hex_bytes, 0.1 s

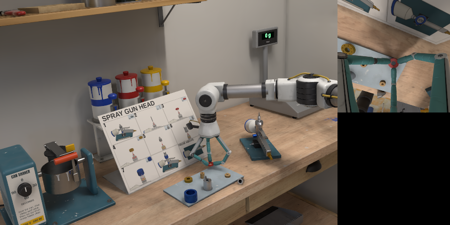R 106 685 1265, 0 100 1, 87 0 49, 21, tips 0 -16 167, 15 9 168, -15 9 167. Base. Camera 1569, -3 33 94, 100 8 0

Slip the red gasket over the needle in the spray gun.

8007FE7B1800800800F70800800800800800800800800800800800800
